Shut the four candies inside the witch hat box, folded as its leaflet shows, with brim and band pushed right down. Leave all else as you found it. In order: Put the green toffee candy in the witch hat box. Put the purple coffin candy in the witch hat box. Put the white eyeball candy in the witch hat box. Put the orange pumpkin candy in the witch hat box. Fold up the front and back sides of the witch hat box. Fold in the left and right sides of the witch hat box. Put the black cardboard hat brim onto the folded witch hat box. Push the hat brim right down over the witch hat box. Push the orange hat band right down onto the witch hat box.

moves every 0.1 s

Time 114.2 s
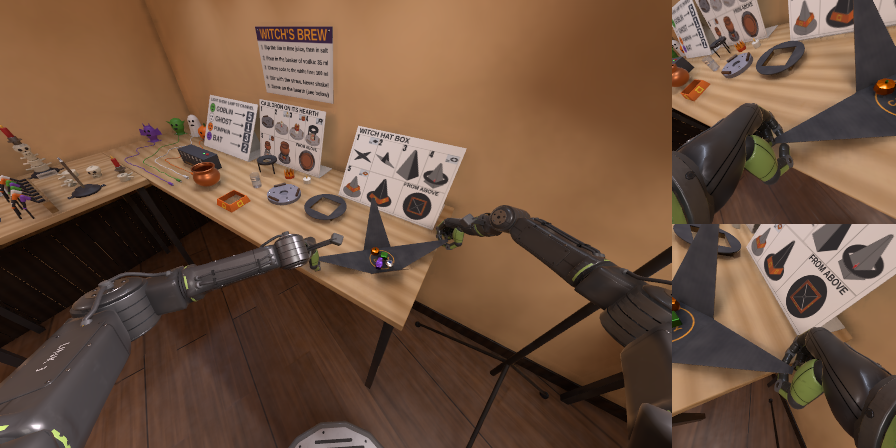C542 R587638380476597495480500598000t518537606i519557608m506543574r490540566l479539560e613579283 L485638359524597505521500402000t518462606i519443608m506457575r491459566l479461560e411589294 E497541

R493478498498500509500 L506479500501500491500
R491477498498500509500 L507478501502500490500
R489478497498500510500e501494502 L509479501502500490500
R487477496498500510500 L511478501502500490500
R485477495498499510500 L513477502502500489500
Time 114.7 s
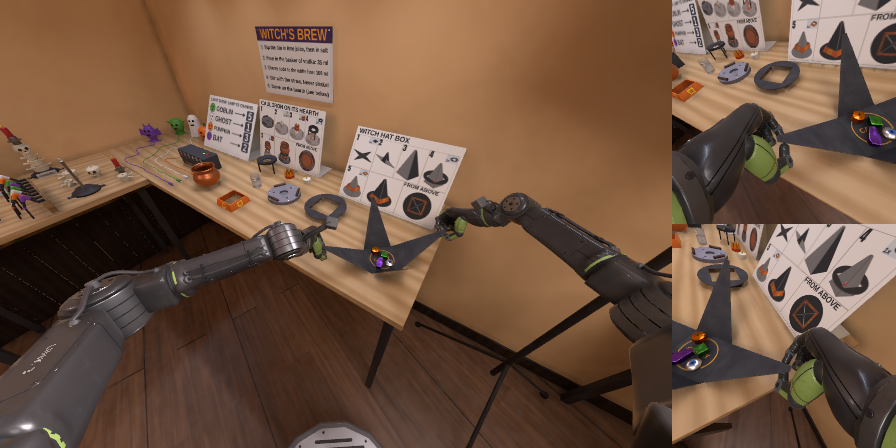C542 R581626378459591492480500598000t518537606i519557608m506543574r490540566l479539560e614576283 L491626360541591509521500402000t518462606i519443608m506457575r491459566l479461560e409587293 E497541

R480476495498499511500 L518476503502500489500
R475475494498500511500 L523476503502500490500
R470476493498500510500 L528477505503500490500e515497509
R467479492498500510500 L531479506503500489500e518499509
R465483492498500511500 L533483506502500489500
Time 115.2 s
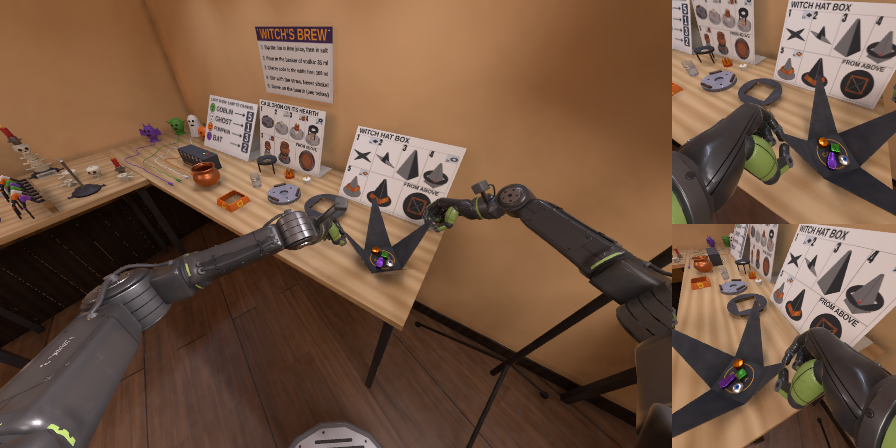C542 R565614375442580488479500598000t518537606i519557608m506543574r490540566l479539560e615575282 L507614364559580512520500402000t518462606i519443608m506457575r491459566l479461560e415587297 E497541

R466488492498500510500 L532488505502500490500
R467492493498500509500 L530492505502500491500
R468495493498500509500 L529495505502500491500
R470499493 L528499505
R471501493 L527501504501500498500e526500506
